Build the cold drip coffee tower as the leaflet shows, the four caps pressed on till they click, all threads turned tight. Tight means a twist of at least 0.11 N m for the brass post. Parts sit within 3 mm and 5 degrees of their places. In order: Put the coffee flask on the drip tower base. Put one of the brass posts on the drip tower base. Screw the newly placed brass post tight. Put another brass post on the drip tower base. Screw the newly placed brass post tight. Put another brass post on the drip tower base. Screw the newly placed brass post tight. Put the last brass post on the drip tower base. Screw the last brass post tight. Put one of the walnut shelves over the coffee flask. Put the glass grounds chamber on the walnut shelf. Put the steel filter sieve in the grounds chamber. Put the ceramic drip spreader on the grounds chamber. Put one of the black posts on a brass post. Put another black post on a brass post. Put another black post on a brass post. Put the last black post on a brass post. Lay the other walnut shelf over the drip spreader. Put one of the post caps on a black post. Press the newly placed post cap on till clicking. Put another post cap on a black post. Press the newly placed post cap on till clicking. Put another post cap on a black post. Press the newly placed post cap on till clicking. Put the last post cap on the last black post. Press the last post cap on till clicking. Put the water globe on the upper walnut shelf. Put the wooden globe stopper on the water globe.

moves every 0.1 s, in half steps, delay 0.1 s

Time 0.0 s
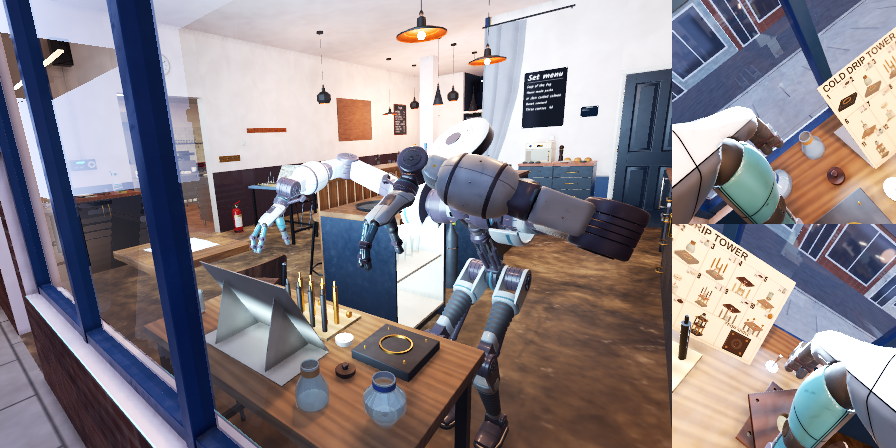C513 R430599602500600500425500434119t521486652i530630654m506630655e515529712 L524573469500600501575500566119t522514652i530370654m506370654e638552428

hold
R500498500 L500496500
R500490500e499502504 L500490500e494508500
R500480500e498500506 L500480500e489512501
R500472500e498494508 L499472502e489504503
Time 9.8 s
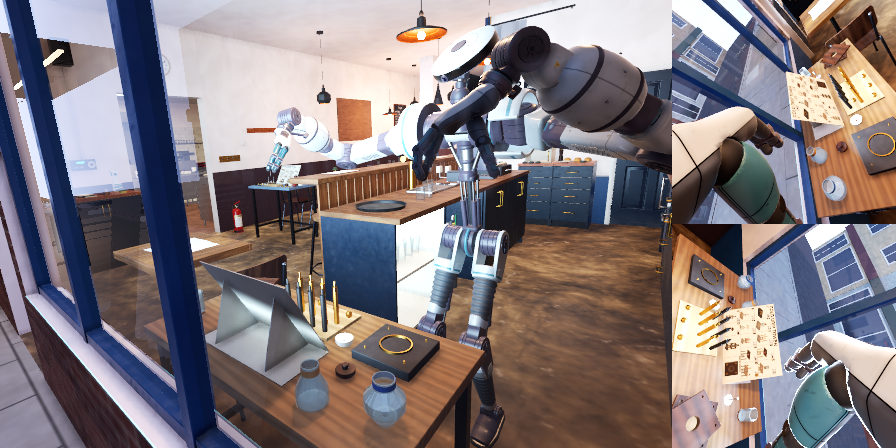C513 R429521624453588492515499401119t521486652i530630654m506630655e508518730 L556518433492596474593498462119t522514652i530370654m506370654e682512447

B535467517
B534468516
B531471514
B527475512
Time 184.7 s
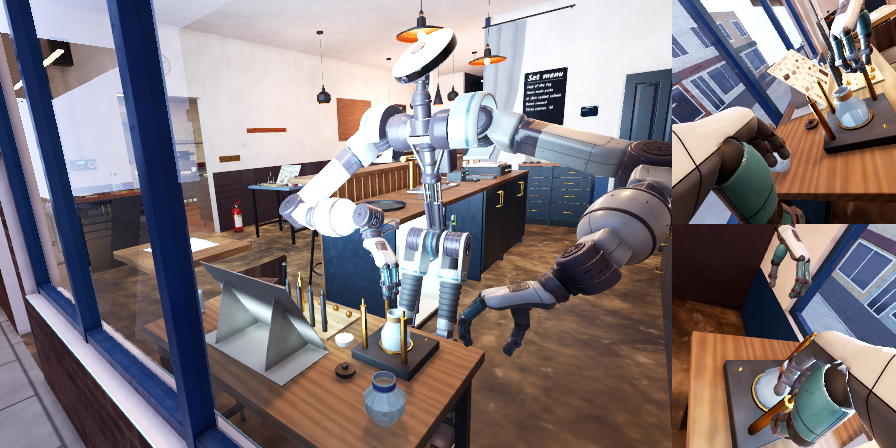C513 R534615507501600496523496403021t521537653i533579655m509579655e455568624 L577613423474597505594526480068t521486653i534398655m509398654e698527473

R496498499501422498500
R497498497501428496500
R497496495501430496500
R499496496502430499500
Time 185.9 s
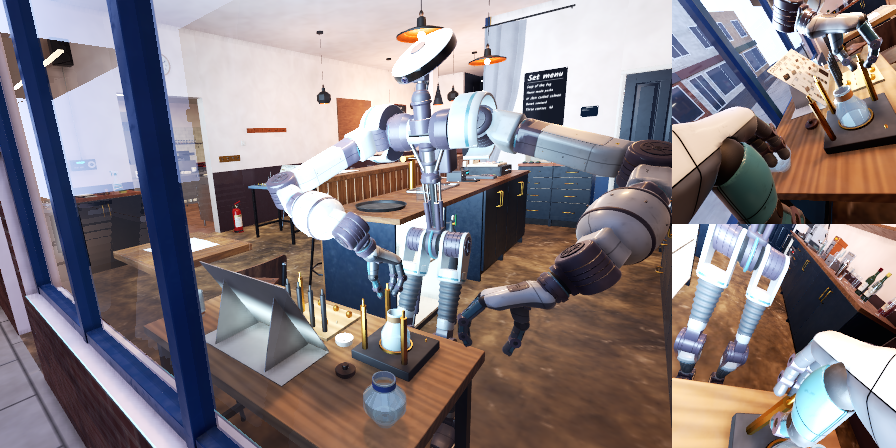C513 R533615506505600501586496551021t521537653i533579655m509579655e450540583 L576612423475597505595526480068t521486653i534398655m509398654e698527473

R505498497503384503500e567468386
R504498499503382505500
R504498499501382504500e561458409
R504500499501384504500
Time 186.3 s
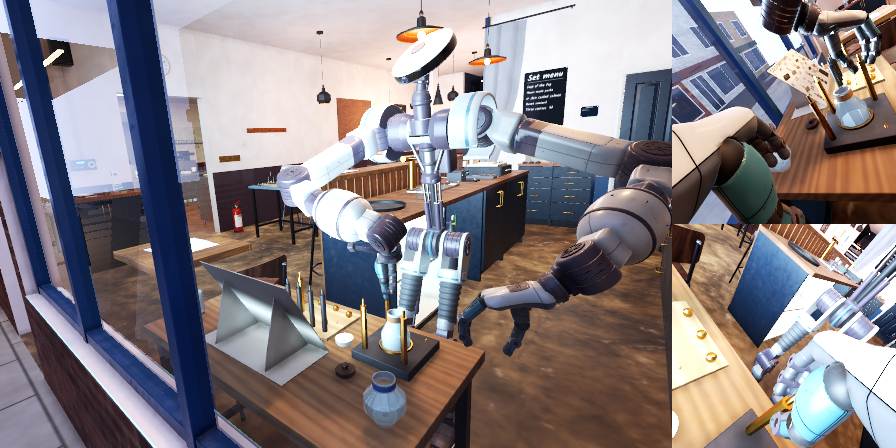C513 R533615506502600504516496599021t521537653i533579655m509579655e463534560 L576613422475597505595526480068t521486653i534398655m509398654e698527473

R502498499501402504500t500503500i500497500m500497500e541458443
R502498499501446504500t500506500i500495500m500495500
R502498501i500495500m500495500
Rt500505500i500495500m500495500
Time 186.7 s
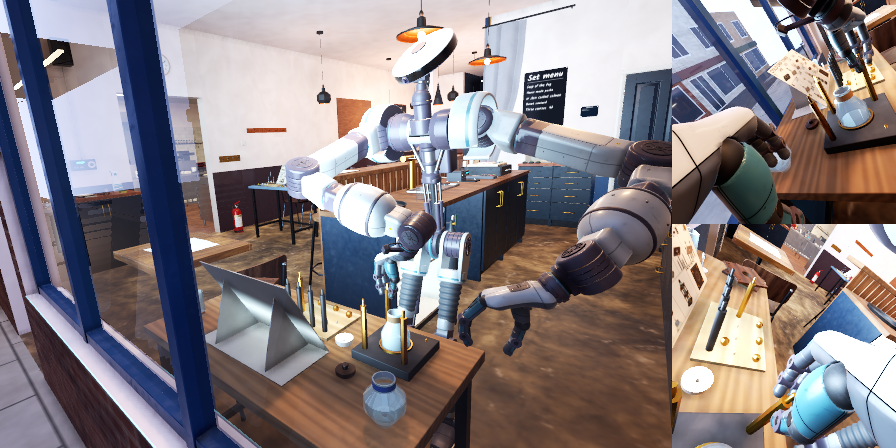C513 R534615506499600504461496592014t521541653i533576655m509576655e470527549 L577612422474597505594526480068t521486653i534398655m509398654e698527473

Rt500500499i500495500m500495500
Ri500494500m500494500
Ri500500499m500494500
Rt501502500i500497499m500499499
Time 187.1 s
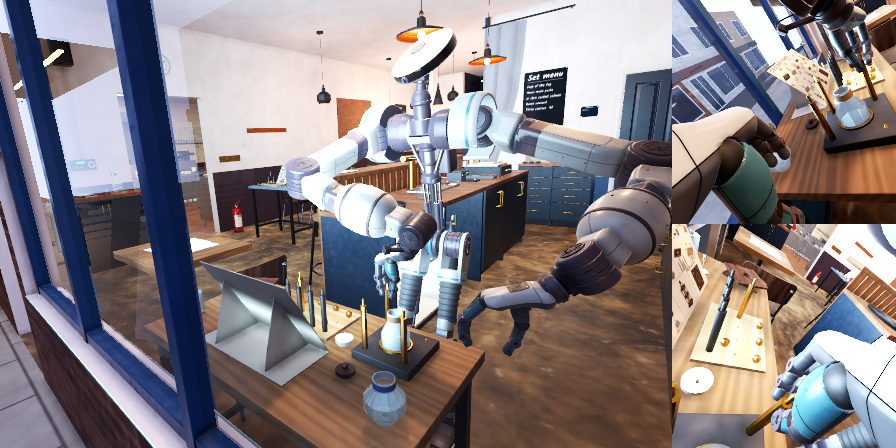C513 R534615506498600504461495592009t521541653i534571655m509570655e471527548 L576613423475597505594526480068t521486653i534398655m509398654e698527473

Rt501510498i499494498m499497498
Rt501515496i499492498m499495497
R498502499500518500500e496486499
R498504499500562500500i498492497m500495497e482490514
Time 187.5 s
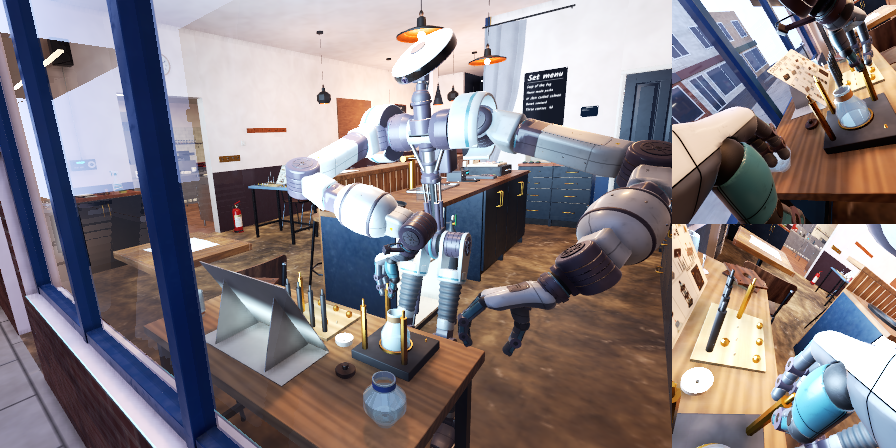C513 R534615506498600504463495593006t521543653i534571655m509568654e471527548 L576613423475597505594526480068t521486653i534398655m509398654e698527473

R496504499501596498500t502514496i498491497m500495497e462514539
R496504501501604498500t503516495i498490497m499494497
R496504501499600498500t503518494i498489496m499493497
R495504503499604498500
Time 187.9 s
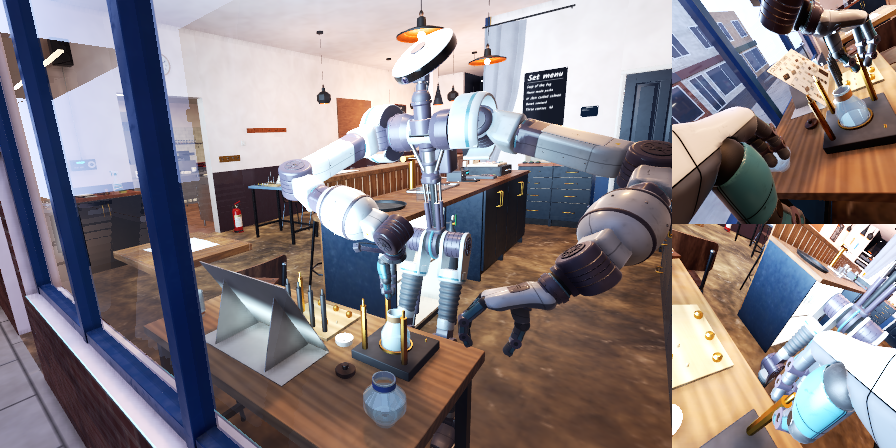C513 R534615506500600504528496596005t520543653i535570655m509568653e464528555 L576613423475597505595526480068t521486653i534398655m509398654e698527473

R497504503499612498500i497490496
R496504505499616496500
R496504505499616496500e436524625
R496504505499610498500
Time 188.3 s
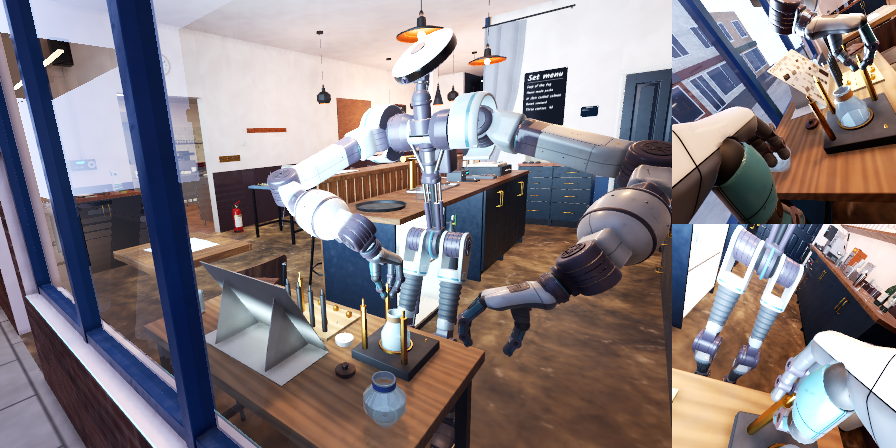C513 R533615506503600502590496543004t519544652i534570654m508566653e452536576 L576613423474597505594526480068t521486653i534398655m509398654e698527473

R498504506497602497500
R500502506497592497500e463502598
R501502504497582497500
R503502505497574497500t506518494i497489496m500495498e488528580
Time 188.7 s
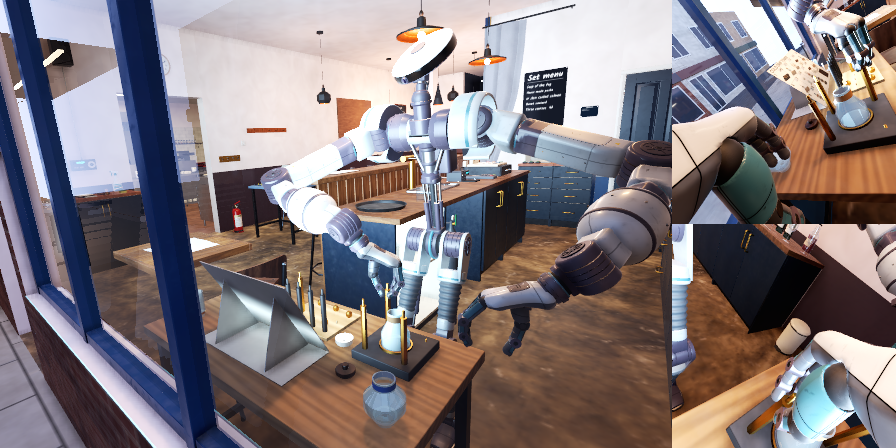C513 R533615506503600500596497472004t519544652i534570655m508567653e442537598 L576613423474597505594526480068t521486653i534398655m509398654e698527473

R503502505497572497500e506564585
R503502505498570499500
R503504505498568499500
R503504503498570499500
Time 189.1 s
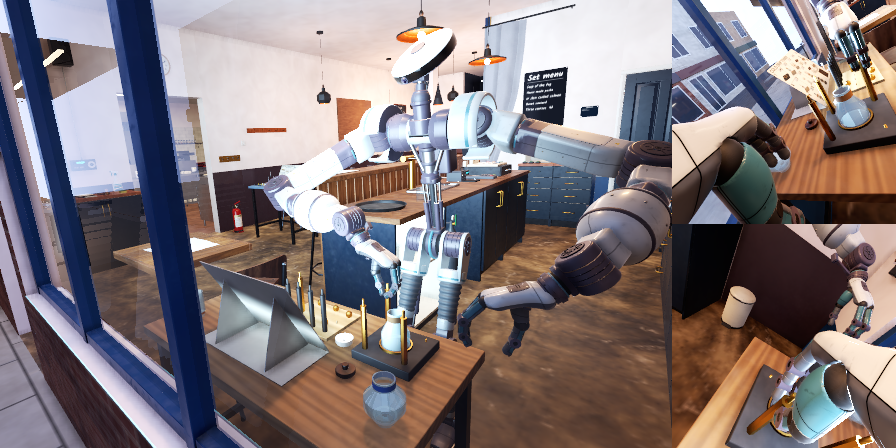C513 R533615507503600498568496427004t520544652i534571655m508567653e442546613 L576613423474597505594526480068t521486653i534398655m509398654e698527473

R505504504498576501500
R505504504498584501500
R504502501498576501500t503511497i499493498m500497499
R504502501498544501500t501502500i500499500m500499500
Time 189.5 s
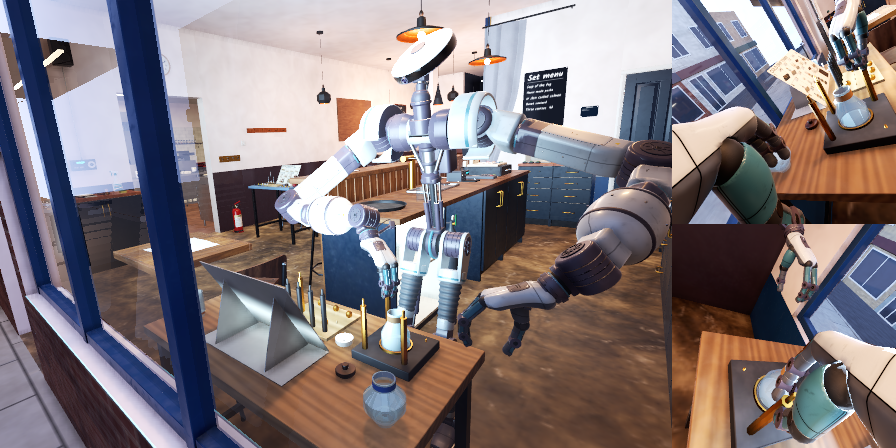C513 R533615507502600496517496402004t520544652i534571655m508567653e451563622 L576613423475597505594526480068t521486653i534398655m509398654e698527473

Rt500499500i499500500m500501500
Ri499501500
Rt500500499m500501500
Rt500499500i500501500m500502500
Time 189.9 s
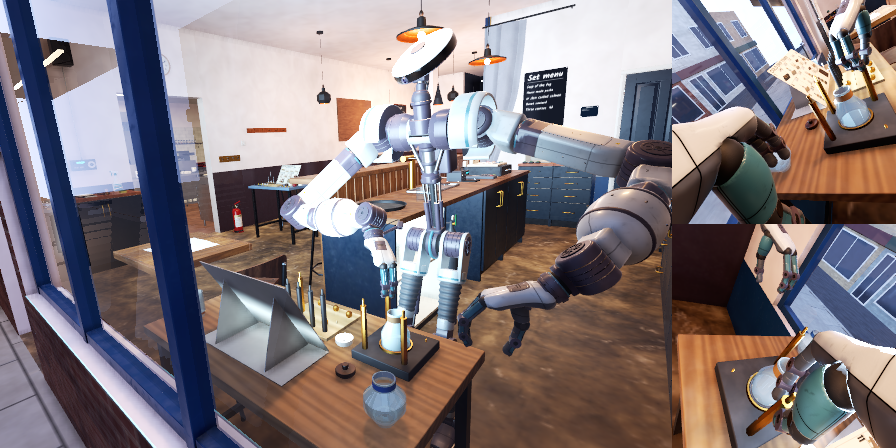C513 R533615507501600495505495400007t520542653i534573655m508567653e456570623 L576613423475597505594526480068t521486653i534398655m509398654e698527473

Rt501496500i500504499m500506500
Rt501493500i500508499m500513500
Rt501495500i500508499m501514501
Rt501498500i500503500m501509501
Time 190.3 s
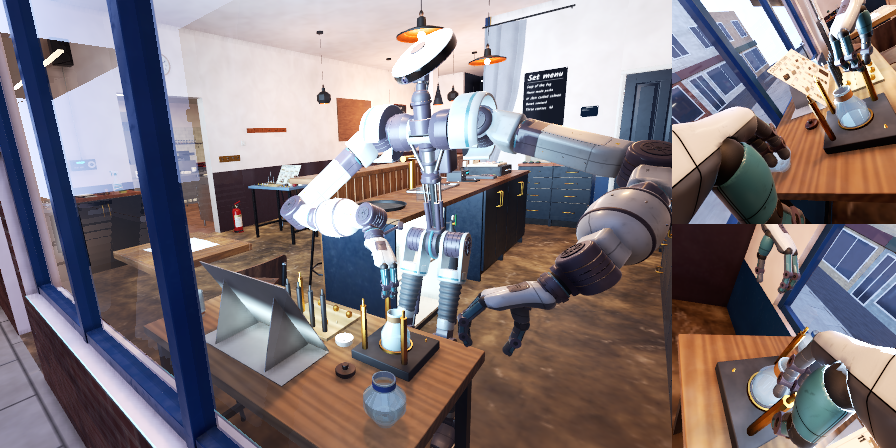C513 R534615507501600495505495400019t520537653i534578654m508576653e456570623 L576613423475597505594526480068t521486653i534398655m509398654e698527473

R500500500499486502500t501501500m501501501
R498498499499452502500t501502501m500498501
R498498501502422501500i500499500
R496496499502418499500
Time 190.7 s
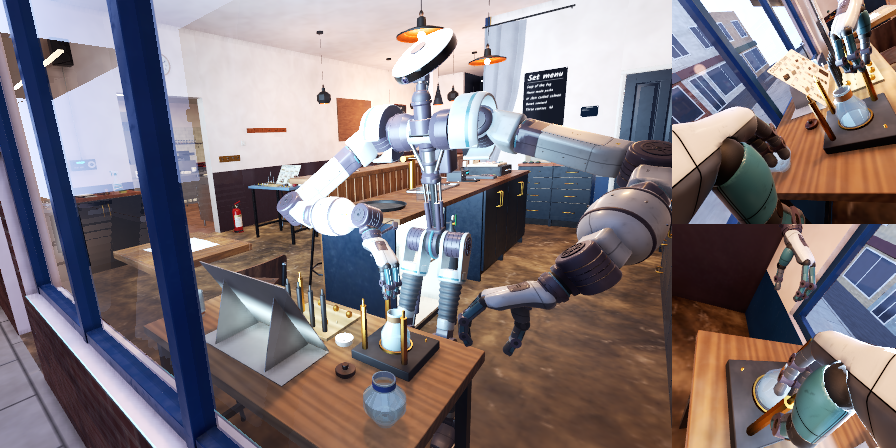C513 R534615507500600495529495404022t521537653i534579654m509580655e452565623 L576612423474597505594526480068t521486653i534398655m509398654e698527473

R497498497501426496500
R499498498501430496500
R499498498501432496500
R499498498503432497500
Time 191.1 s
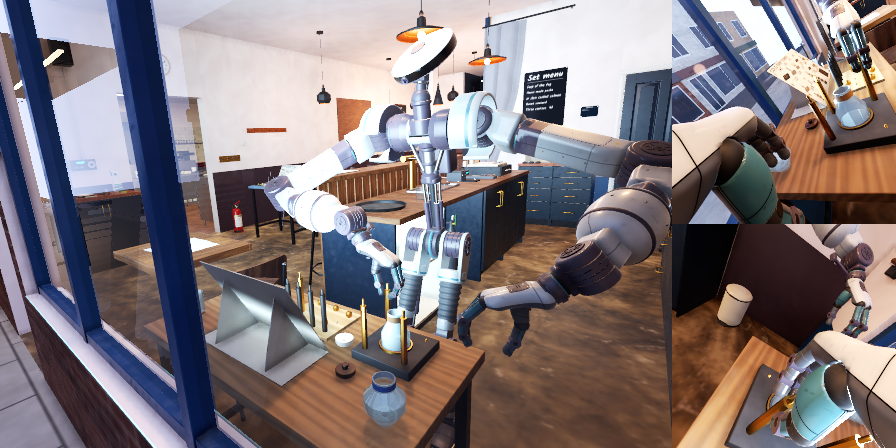C513 R533615507502600496575496435021t521538654i534579654m509579655e442547614 L576613423475597505595526480068t521486653i534398655m509398654e698527473

R499500498502432499500
R499500498502430499500
R499500498502422499500
R503498497502410501500
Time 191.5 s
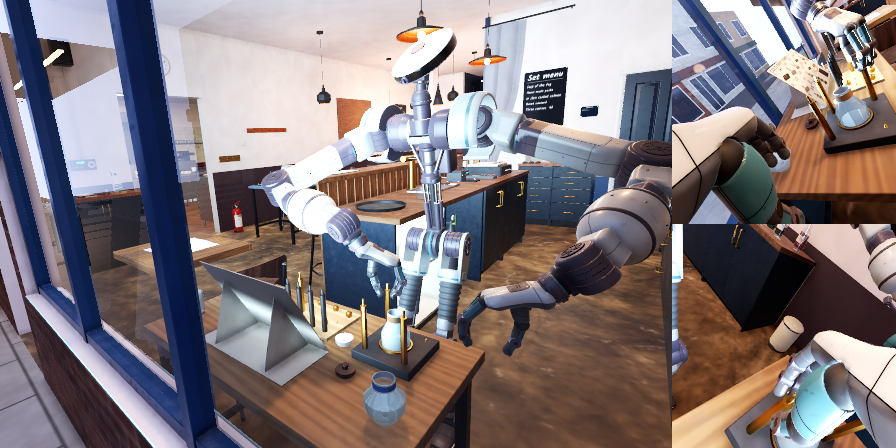C513 R533615507504600498598495481021t521538654i534579654m509579655e442540602 L576613423475597505595526480068t521486653i534398655m509398654e698527473

R503498497504400501500e543490390
R503500497504390501500
R503500497503386503500e562478374
R505500497503384503500
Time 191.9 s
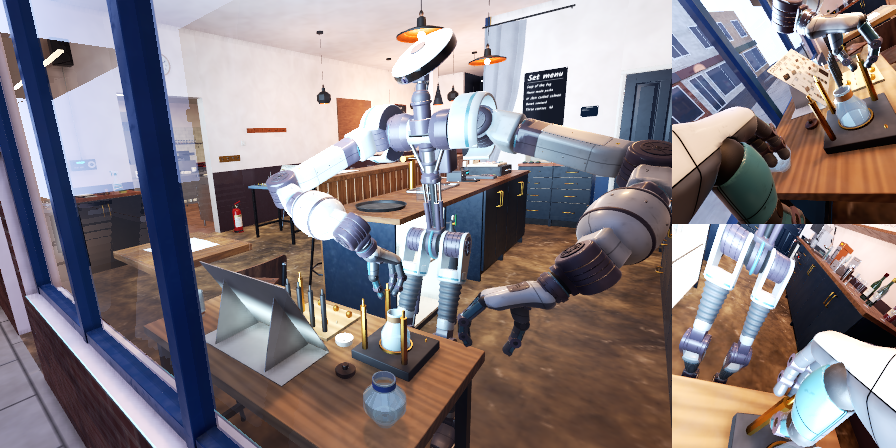C513 R533615507505600502577495563021t521538654i534579654m509579655e453538575 L576613423475597505595526480068t521486653i534398655m509398654e698527473

R505498497503382503500e568466388
R504500499501382504500
R504498499501384504500e561456413
R506500502501384504500
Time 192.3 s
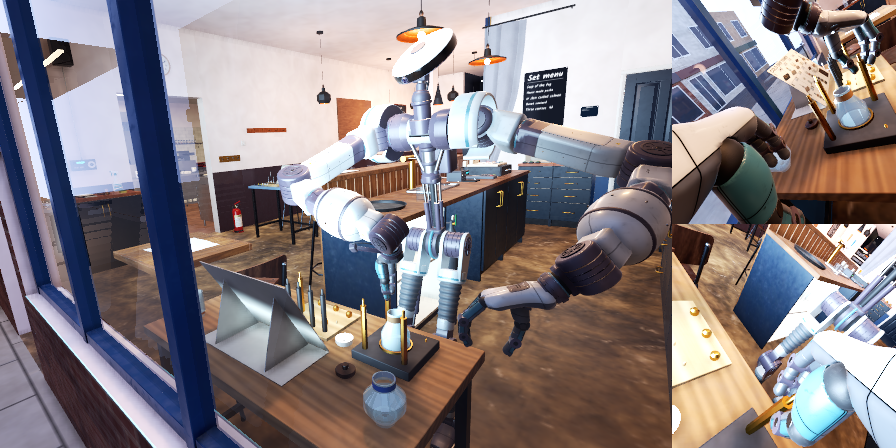C513 R533615506502600503512496599021t521538654i534579654m509579655e463533559 L576613422475597505595526480068t521486653i534398655m509398654e698527473

R504498501501410504500t500504500i500497500m500496500
R502500501501456504500t500506500i500496500m500495500
Ri500496500m500494500
R498498499501498502500t500505500i500496500m500494500
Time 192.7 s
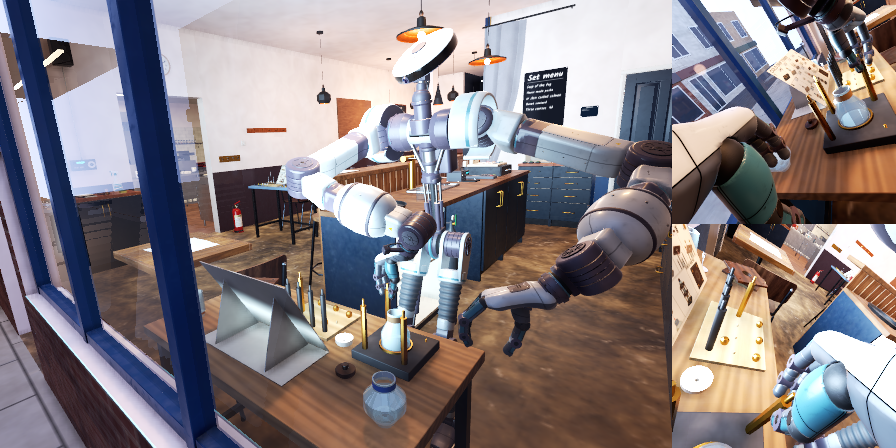C513 R534615506499600504461496592013t522542654i534576654m509575655e470527549 L577613423474597505594526480068t521486653i534398655m509398654e698527473

Rt500500499i500496500m500494499
R500500500i500495500m500494499
Rt500504499i499500500m500499500
Rt501512498i499498499m500498499
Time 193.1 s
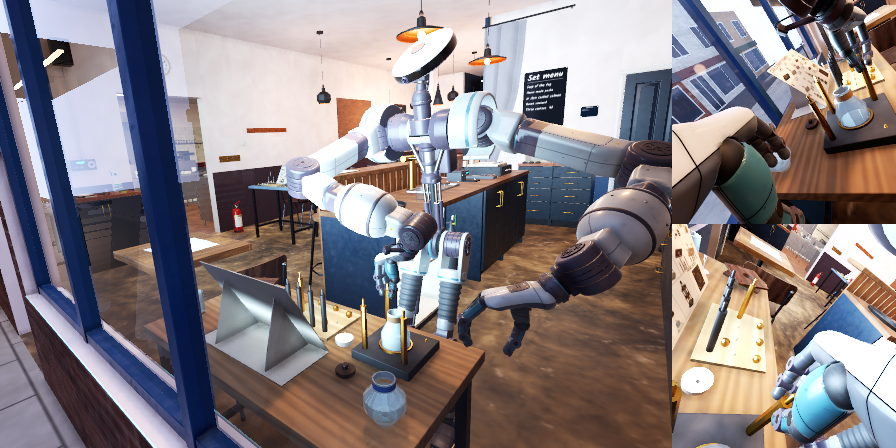C513 R534615506498600505461495592009t521541653i534572655m509569655e471526548 L576613423475597505594526480068t521486653i534398655m509398654e698527473

Rt502518495i499495497m499495497
Rt502521493i499491497m499492496
R499502502500526500500e492478498
R498504501500572500500i498491497e474486518
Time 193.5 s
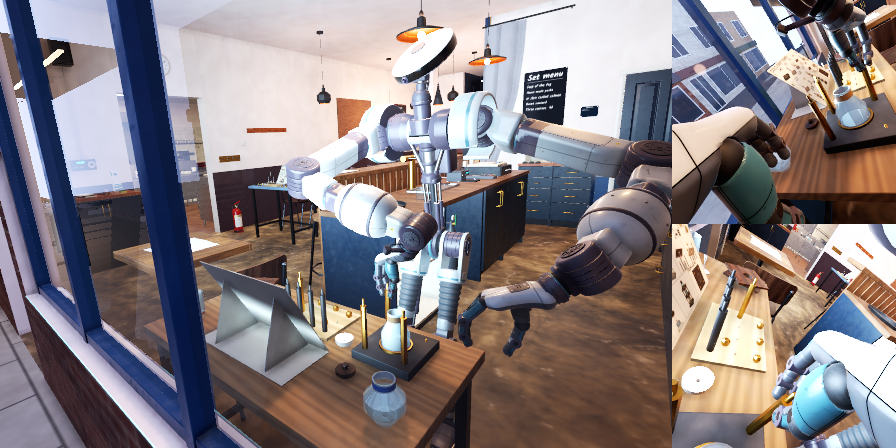C513 R534615506498600504463495593005t521545653i534573654m508568654e471526548 L576613422475597505594526480068t521486653i534398655m509398654e698527473

R495504503501600498500
R495504503501604498500e448536567
R496504505501602498500i498491497e445546580
R496504505499606498500
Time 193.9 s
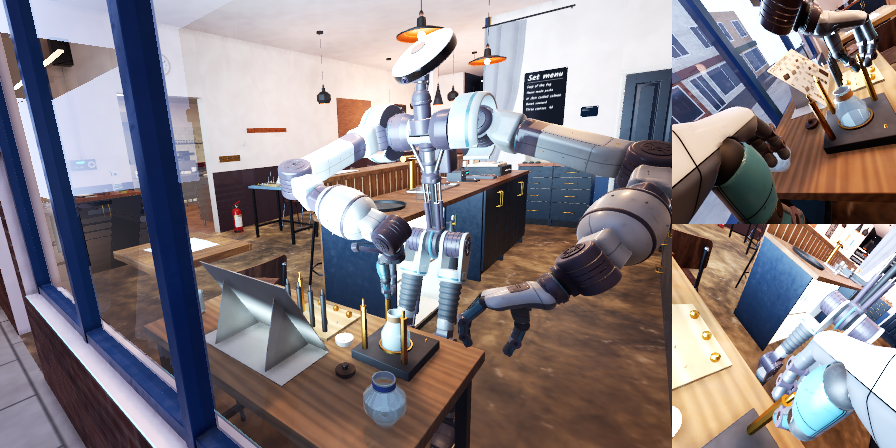C513 R533615506500600504532496595004t520545653i534572654m508568654e464528555 L576613423474597505594526480068t521486653i534398655m509398654e698527473

R496504505499614498500e432538610
R498504506499616498500
R498504506499614496500e437520624
R498504506499608496500
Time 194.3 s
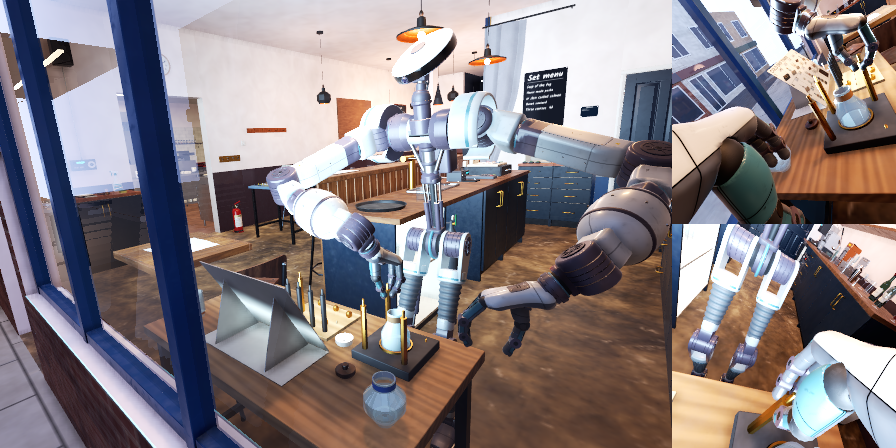C513 R533615506503600502595497530004t520545653i533572654m508568653e448536583 L576613423474597505594526480068t521486653i534398655m509398654e698527473

R500504506497602497500
R503502505497592497500e462498593
R503502505497580495500e476510580
R503502505497572497500e499554587
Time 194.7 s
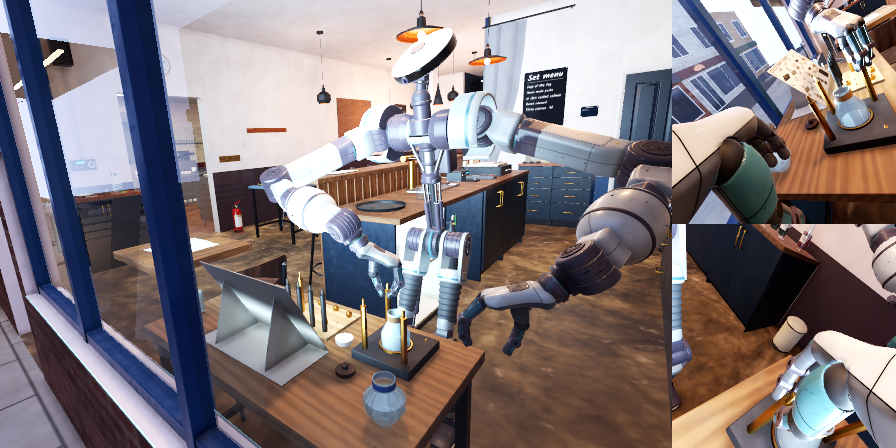C513 R533615506503600499595497469004t520545653i534572654m508568654e441536598 L576613423474597505594526480068t521486653i534398655m509398654e698527473

R505502504497570497500e518590592
R503502503498570499500e526586580
R503504503498568499500
R506504502498568501500t505519494i498491497
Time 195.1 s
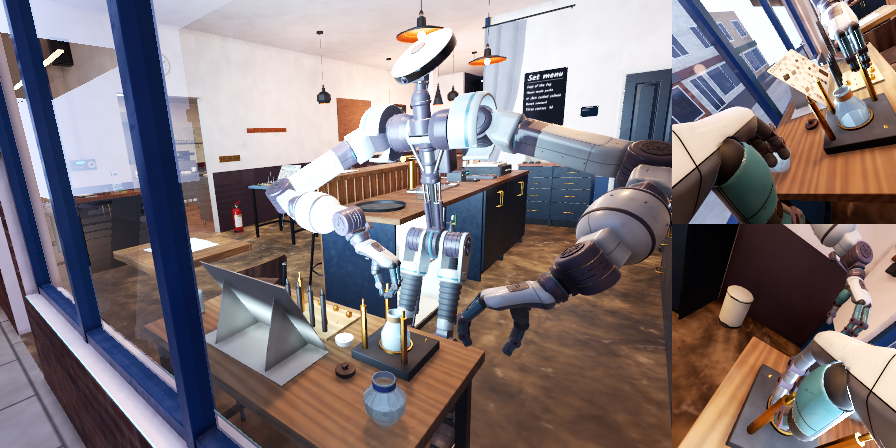C513 R533615507503600497562496422004t520545653i533572654m508568654e445553618 L576612423474597505594526480068t521486653i534398655m509398654e698527473

R506504502498576501500
R506504502498586501500
R504502501498574501500
R502502499498538501500
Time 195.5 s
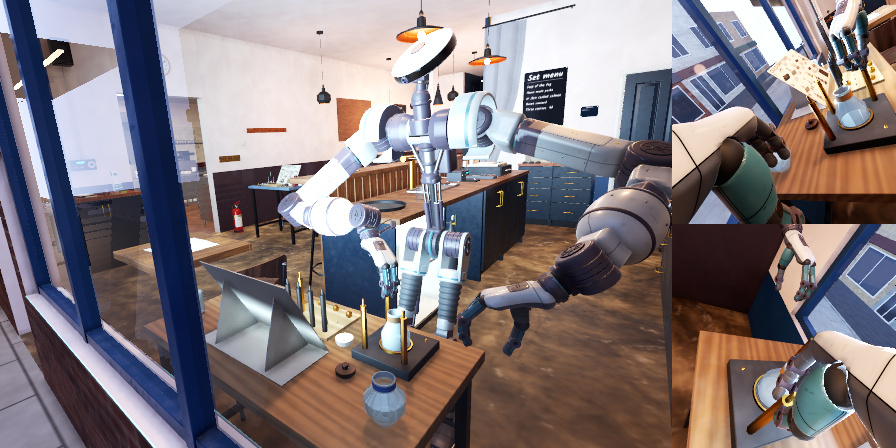C513 R533615507501600496515496401004t520545653i533572654m508568654e453567624 L576613423475597505594526480068t521486653i534398655m509398654e698527473

hold
hold
hold
Rt502511497i499495498m500497499
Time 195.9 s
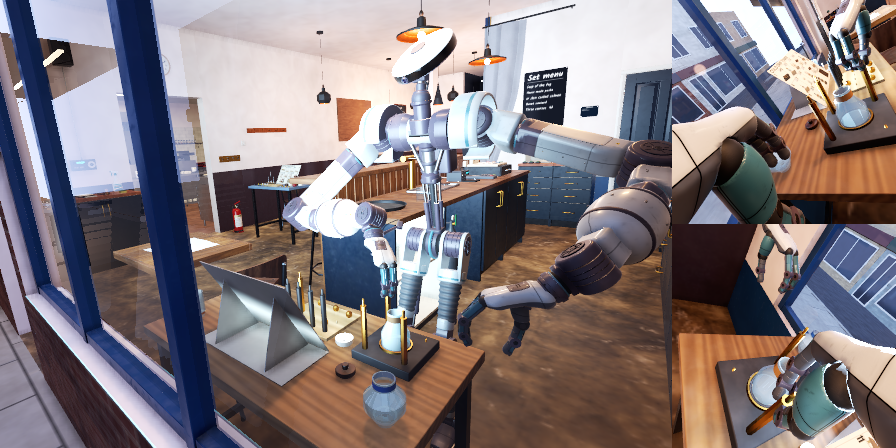C513 R533615507500600495506495400004t520545653i533572654m508568654e458572625 L576612423474597505594526480068t521486653i534398655m509398654e698527473

R502502499500502500500t500501500i500499500m500499500
Rt500499500i500501500m500501500
hold
Rt500500499i500501500m500502500
Rt500500499i500501500m500502500
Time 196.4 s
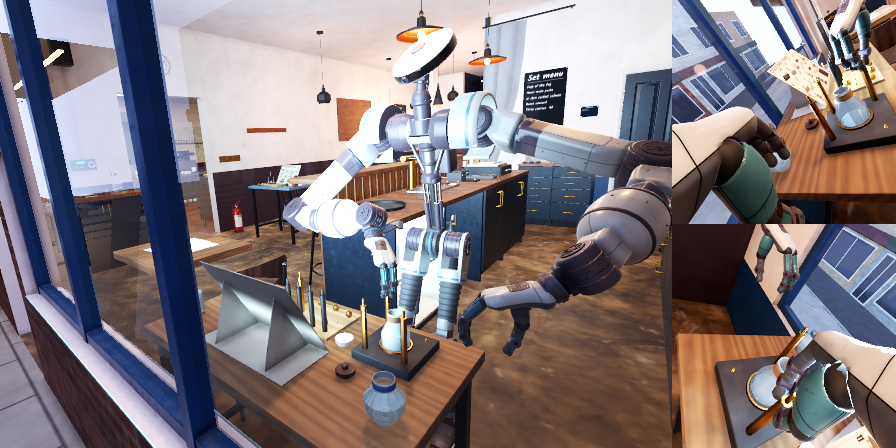C513 R533615507500600495505495400008t520542653i534574654m508569654e458572625 L576613423475597505594526480068t521486653i534398655m509398654e698527473

Rt501496500i500505500m500505500
Rt501494500i500507500m500510500
Rt502494500i500505500m501510500
Rt501498500i500501500m501505501
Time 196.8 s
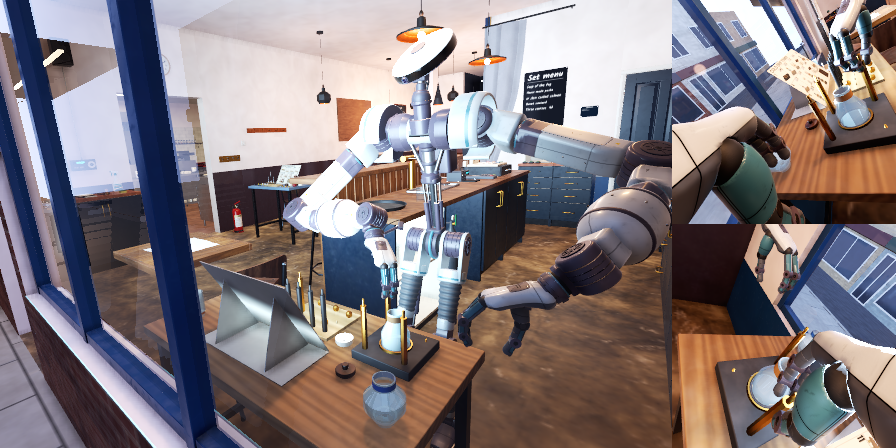C513 R534615507500600495505495400021t521537653i534580654m508578654e458573625 L576613423474597505594526480068t521486653i534398655m509398654e698527473

R500500500500482500500
R500500500500446500500e451438490
R496496499500422500500m500499500
R494496498501420498500
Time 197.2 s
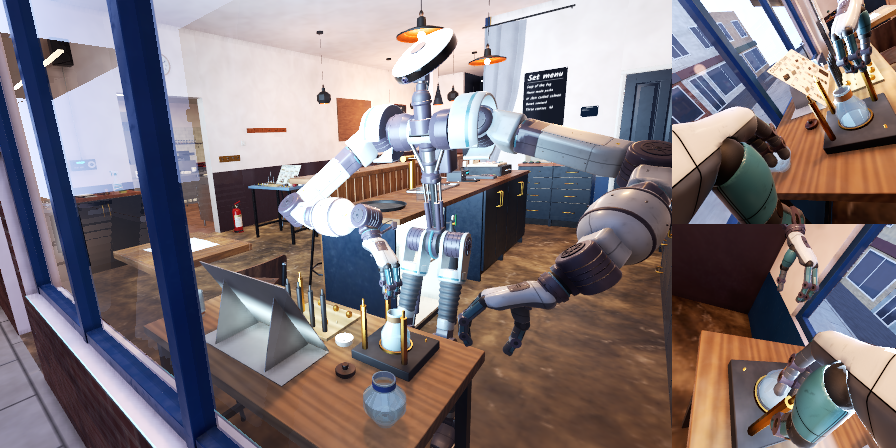C513 R534615507500600495538496408022t521537653i534579654m509579655e450562622 L576612423474597505594526480068t521486653i534398655m509398654e698527473

R496498499501424496500
R497496497501428496500
R497496495502430499500
R499498496502430499500
